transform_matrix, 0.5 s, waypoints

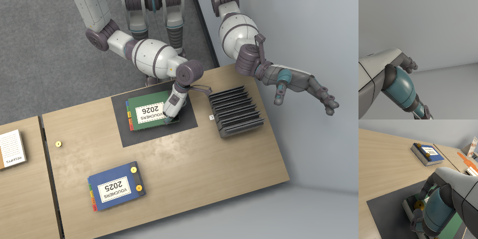R 454 30 49, 3 -2 -100, 67 -74 3, 15, tips 24 33 134, 27 81 135, 9 56 79. L 574 371 524, 81 -17 56, -22 -97 2, 119, tips 21 14 152, 30 -130 154, 6 -130 154. Base. Camera 703 12 1189, -19 3 -98, 13 99 1
right matrix: 0.738 0.674 0.033 0.454 0.675 -0.738 -0.016 0.030 0.014 0.034 -0.999 0.049; gripper: 0.015; thumb: 0.024 0.033 0.134; index: 0.027 0.081 0.135; middle: 0.009 0.056 0.079
left matrix: -0.540 -0.224 0.811 0.574 0.143 -0.974 -0.174 0.371 0.829 0.022 0.558 0.524; gripper: 0.119; thumb: 0.021 0.014 0.152; index: 0.030 -0.130 0.154; middle: 0.006 -0.130 0.154
base: 0.000 0.000 0.000

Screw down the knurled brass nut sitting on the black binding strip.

right matrix: 0.398 0.916 0.038 0.455 0.917 -0.398 -0.010 0.030 0.006 0.039 -0.999 0.047; gripper: 0.014; index: 0.026 0.082 0.135; middle: 0.009 0.054 0.091
left matrix: -0.541 -0.224 0.811 0.574 0.143 -0.974 -0.174 0.371 0.829 0.022 0.559 0.524; thumb: 0.021 0.013 0.152
